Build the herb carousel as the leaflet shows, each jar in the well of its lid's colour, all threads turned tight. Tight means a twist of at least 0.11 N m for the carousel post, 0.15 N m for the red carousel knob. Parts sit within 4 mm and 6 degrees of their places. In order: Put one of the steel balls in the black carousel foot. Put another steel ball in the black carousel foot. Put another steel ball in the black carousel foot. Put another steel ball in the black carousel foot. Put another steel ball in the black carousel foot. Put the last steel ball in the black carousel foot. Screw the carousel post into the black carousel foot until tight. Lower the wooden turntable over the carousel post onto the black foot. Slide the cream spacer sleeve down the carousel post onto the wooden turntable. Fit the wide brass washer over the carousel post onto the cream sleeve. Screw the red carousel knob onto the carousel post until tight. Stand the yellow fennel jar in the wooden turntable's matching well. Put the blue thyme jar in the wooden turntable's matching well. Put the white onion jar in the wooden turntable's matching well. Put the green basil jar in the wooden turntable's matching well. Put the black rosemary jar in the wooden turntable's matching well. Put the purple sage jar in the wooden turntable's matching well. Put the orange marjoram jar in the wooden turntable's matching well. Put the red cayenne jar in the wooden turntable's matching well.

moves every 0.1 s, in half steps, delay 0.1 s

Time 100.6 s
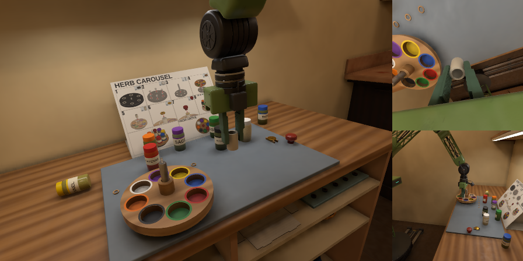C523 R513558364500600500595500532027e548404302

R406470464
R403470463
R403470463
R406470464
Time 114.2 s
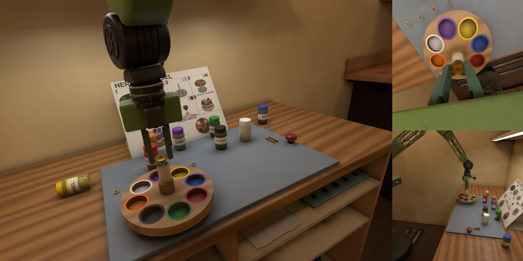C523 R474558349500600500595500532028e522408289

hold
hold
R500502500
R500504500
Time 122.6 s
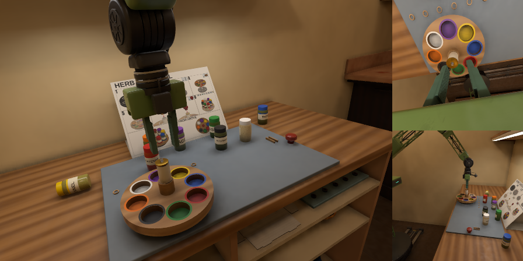C523 R478551352500600500585500553038e526404289

R586520558500454500500
R587526559500454500500
R586524558500454500500
R586526558500456500500
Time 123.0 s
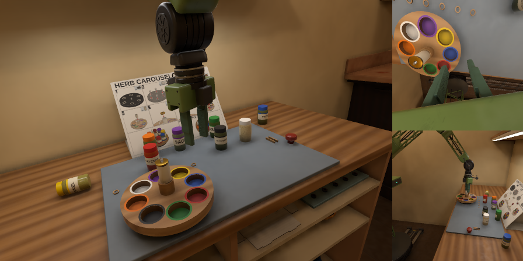C523 R496555364500600500561500579041e536405297

R587526559500456500500
R589526558500456500503
R589528558502456499500
R586526558502456499500
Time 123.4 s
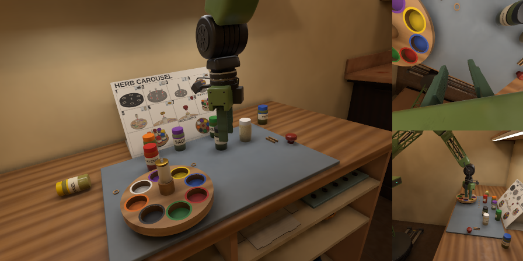C523 R515561377500600499532501595044e547410307

R586524558500454500500
R587526559500454500500
R589528558500456500500
R586526558502456499503
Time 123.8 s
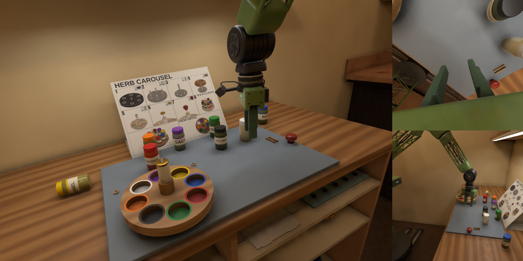C523 R534566390500600499498501600044e559416316

R586526558502456499500
R587526559500456500504
R587526559500456500500
R586528558500456500500
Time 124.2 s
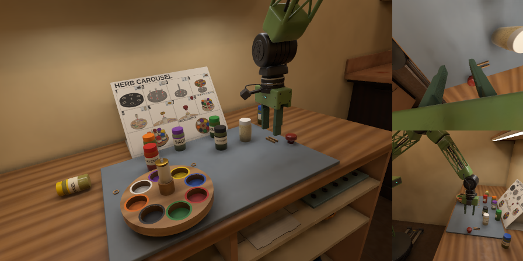C523 R553572403500600499465501594048e571423325

R582524555502456499500
R575522551502460499500
R555516537501472502500
R535510523501484502500
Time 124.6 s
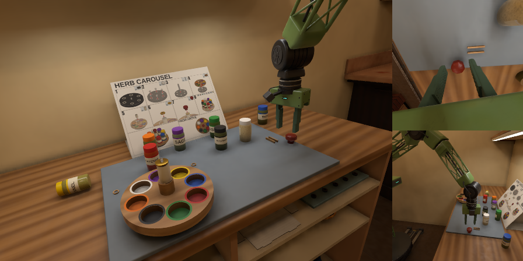C523 R570577414500600499439501579048e583432332

R516504511502492499500
hold
hold
hold
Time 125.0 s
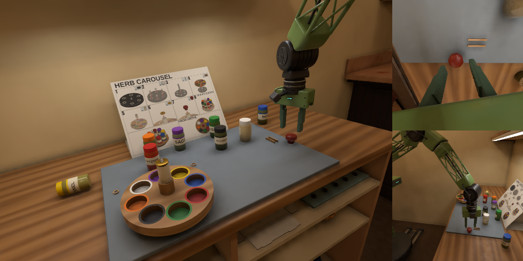C523 R573578416500600500434500576048e586434334

R499508498
R500518496
R501534495
R501544495
R501540497
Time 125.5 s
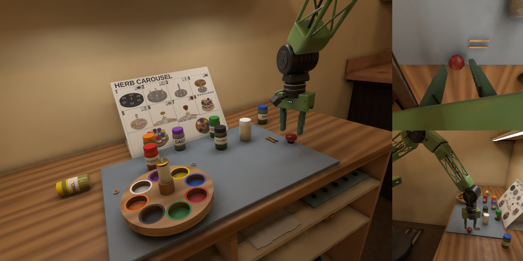C523 R573582415500600500435500576048e586436335

R500524500
R500508500
R500504500
hold
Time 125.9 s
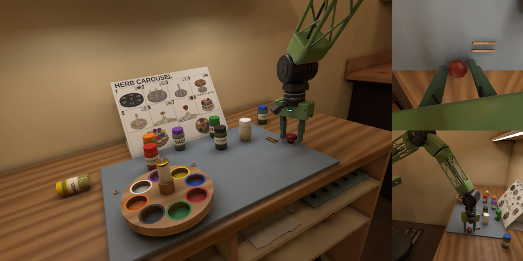C523 R573588415500600500435500576048e586440337

hold
R500500500500500500460
R500500500500500500460
R500500500500500500460
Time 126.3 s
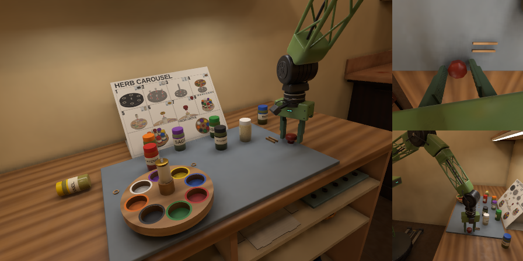C523 R573588415500600500435500576046e586441337

R500500500500500500465
hold
hold
R499496498
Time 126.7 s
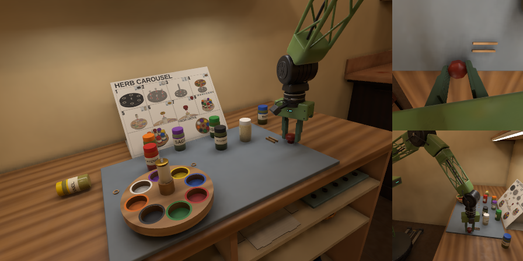C523 R573588415500600500435500576034e586441337

R498486497500496500500
R491472494500490500500
R470464481500482500500
R443462464500476500500
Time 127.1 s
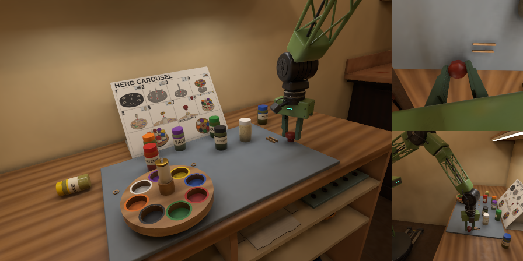C523 R572585414500600500432500573034e585438335

R423464450500472500500
R418466445500470500500
R414470442498470501500
R412470443498470501500
